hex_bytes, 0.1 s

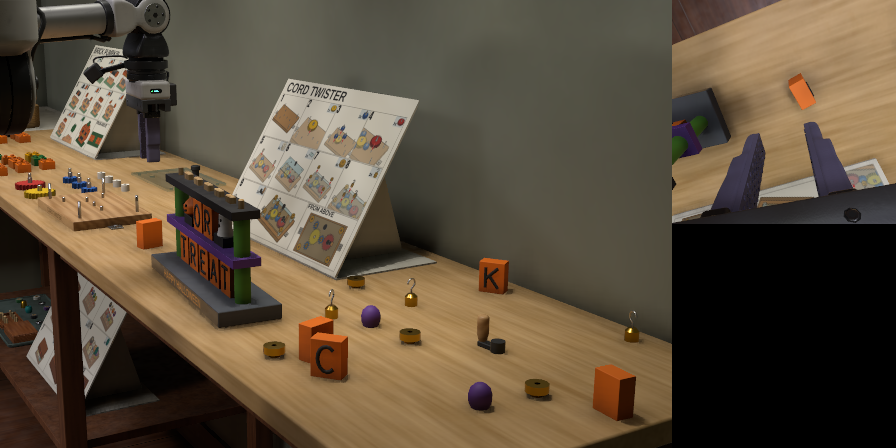R -306 268 1627, 0 100 -1, -41 1 91, 34. Base. Camera 434, 0 23 97, 100 0 0

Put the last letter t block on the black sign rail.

7FC8538BB80D7FE708B07800800800
